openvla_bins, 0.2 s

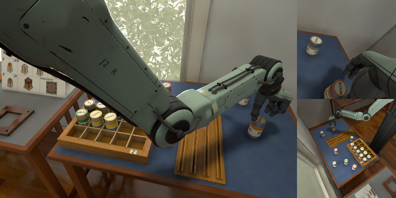R 435 57 726, 3 79 61, 92 -26 30, 58, tips 19 18 149, 31 94 150, 9 95 150, -14 49 79. Base. Camera 622, -3 -79 -61

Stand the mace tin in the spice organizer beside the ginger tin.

128 132 131 128 128 128 127 128 128 128 128 128 128 128 128 128 128 128 128 128 128 128
